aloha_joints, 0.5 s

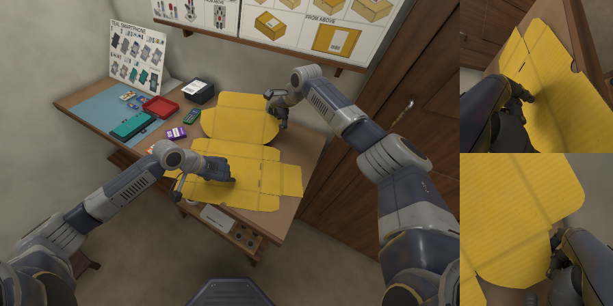R joints 22 77 -68 45 64 -72 2, 679 -185 82, -22 -9 -97, 93 29 -24, 30, tips 16 16 107, 15 81 109, 6 43 74, -10 40 66, -21 39 60. L joints 44 49 -84 97 68 -61 -62, 471 36 14, 38 -6 -92, 14 99 -1, 55, tips 9 1 125, 13 -96 126, 6 -44 71, -10 -40 63, -22 -40 57. Torso joints 549. Base. Head 0 50. Camera 114 3 586, 64 0 -77, 0 -100 0
[0.776, 0.852, -1.459, 1.693, 1.188, -1.056, -1.089, 0.58, 0.009, 0.001, 0.125, 0.013, -0.096, 0.126, 0.006, -0.044, 0.071, -0.010, -0.040, 0.063, -0.022, -0.040, 0.057, 0.375, 1.346, -1.194, 0.781, 1.111, -1.253, 0.038, 0.32, 0.016, 0.016, 0.107, 0.015, 0.081, 0.109, 0.006, 0.043, 0.074, -0.010, 0.040, 0.066, -0.021, 0.039, 0.060, 0.549, 0.000, 0.000, 0.000, -0.001, 0.871]

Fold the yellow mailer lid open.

[0.776, 0.844, -1.463, 1.664, 1.200, -1.053, -1.113, 0.63, 0.015, 0.005, 0.125, 0.015, -0.097, 0.126, 0.006, -0.044, 0.073, -0.010, -0.040, 0.064, -0.021, -0.040, 0.058, 0.478, 1.370, -1.186, 0.986, 1.177, -1.345, 0.023, 0.29, 0.016, 0.016, 0.107, 0.017, 0.074, 0.106, 0.006, 0.043, 0.074, -0.010, 0.040, 0.065, -0.021, 0.039, 0.059, 0.548, 0.000, 0.000, 0.001, -0.002, 0.871]
